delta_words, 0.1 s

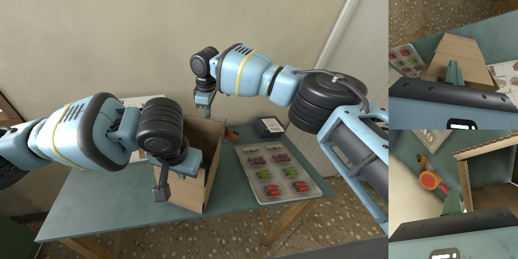R 53 360 516, 9 99 12, -34 14 -93, 0. L -32 364 249, 10 97 23, -94 1 35, 0. Base. Head -9 40. Camera 620, 0 64 76, 100 0 0

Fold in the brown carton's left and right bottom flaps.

R left 6 down 5 near 17 tipaway 0 L right 6 down 3 away 15 tipaway 2 tipright 1 B500500500
